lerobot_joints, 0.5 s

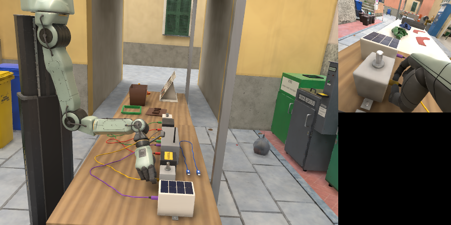R joints -36 8 90 -36 -75 91, 590 236 36, 26 23 -94, 70 -72 2, 0, tips 21 42 128, 26 68 131, 8 54 75, -14 52 67. Torso joints 734. Base. Camera 1423 -450 697, -71 64 -29, 65 76 7
{"j1.pos": -36.4, "j2.pos": 7.9, "j3.pos": 90.2, "j4.pos": -36.4, "j5.pos": -75.3, "j6.pos": 91.1, "grip.pos": 0, "thumb_x.pos": 20.5, "thumb_y.pos": 41.7, "thumb_z.pos": 128.1, "index_x.pos": 26.4, "index_y.pos": 67.7, "index_z.pos": 130.8, "middle_x.pos": 8.2, "middle_y.pos": 53.9, "middle_z.pos": 75.1, "ring_x.pos": -13.6, "ring_y.pos": 52.4, "ring_z.pos": 66.9, "t1.pos": 734.3, "forward.pos": 0.0, "left.pos": 0.0, "turn_left.pos": 0.0}

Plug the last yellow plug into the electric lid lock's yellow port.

{"j1.pos": -33.1, "j2.pos": 1.9, "j3.pos": 106.3, "j4.pos": -30.2, "j5.pos": -78.3, "j6.pos": 75.3, "grip.pos": 5, "thumb_x.pos": 20.8, "thumb_y.pos": 37.0, "thumb_z.pos": 128.6, "index_x.pos": 23.7, "index_y.pos": 73.7, "index_z.pos": 131.0, "middle_x.pos": 8.2, "middle_y.pos": 52.9, "middle_z.pos": 79.6, "ring_x.pos": -13.6, "ring_y.pos": 50.4, "ring_z.pos": 71.4, "t1.pos": 734.3, "forward.pos": 0.2, "left.pos": 0.0, "turn_left.pos": 0.0}
